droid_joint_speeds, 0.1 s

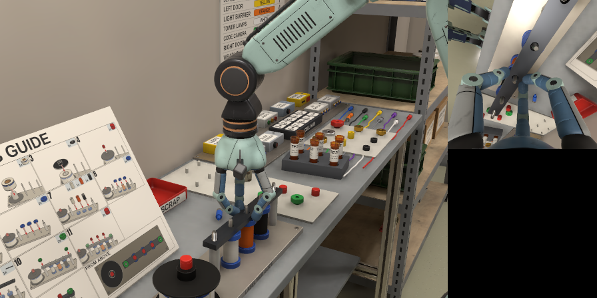R joints -14 7 115 -4 49 16, 380 91 91, -1 -1 -100, 100 0 -1, 16, tips 0 -32 146, 7 5 144, -5 5 146. Torso joints 212. Base. Camera -57 858 543, 49 -80 -35, -85 -52 0

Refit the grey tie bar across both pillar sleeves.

[0.00, 0.00, 0.00, 0.00, 0.00, 0.00, 0.98, 0.000, -0.060, 0.010, 0.051, 0.020, 0.021, -0.040, 0.040, 0.020, 0.000, 0.000, 0.000, 0.00]
